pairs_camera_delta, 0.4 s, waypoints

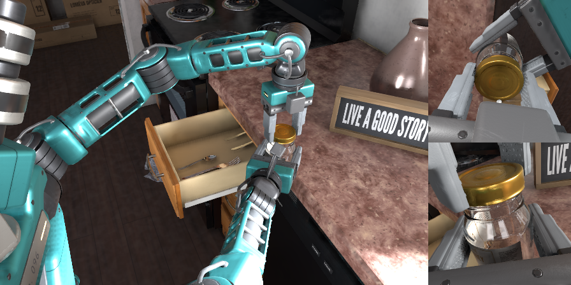R 157 17 876, 38 -50 78, 93 21 -31, 69. L 153 -25 831, 3 77 64, -94 24 -24, 58. Camera 1551, -3 -77 -63

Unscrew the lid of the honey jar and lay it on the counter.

R: position x=+2 y=+0 z=-1 rotation rx=+0.0 ry=+0.2 rz=+0.2 grip=-13 | L: position x=+1 y=-21 z=+3 rotation rx=+0.0 ry=+0.7 rz=+0.6 grip=-14
